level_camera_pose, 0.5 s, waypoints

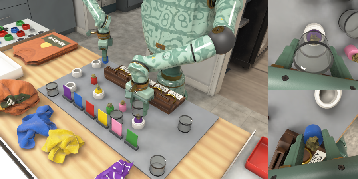R -151 697 1200, 0 100 1, 2 -1 100, 34. L 32 691 762, 1 100 -1, -75 1 66, 55. Base. Camera 1646, 1 61 79, 100 -2 0
R462674550500600501502499600034 L508673441501600499425501566055 B500500500

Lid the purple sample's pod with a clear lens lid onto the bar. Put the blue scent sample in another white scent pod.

R455671556500600501465499594031 L508674441500600500424500565045
